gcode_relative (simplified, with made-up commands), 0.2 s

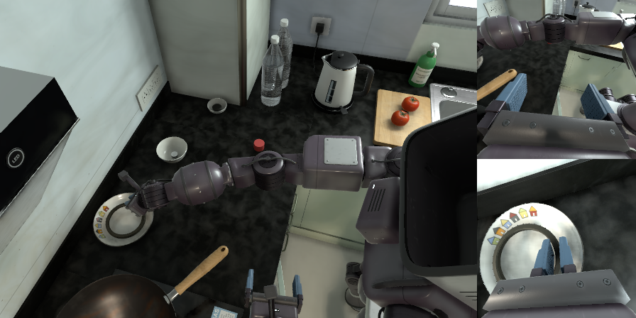R 1070 -7 55, 71 -7 -70, -9 -100 0, 13. L 550 182 262, 20 -93 -30, -98 -19 -7, 94. Camera 538 435 1050, 19 -57 -80, -96 -29 -2

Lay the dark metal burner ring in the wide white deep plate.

T1 G91 G1 X-0.3 Y-0.2 Z-9.7 A0.0 B0.0 C0.0 S0.5
T2 G91 G1 X0.0 Y0.1 Z0.0
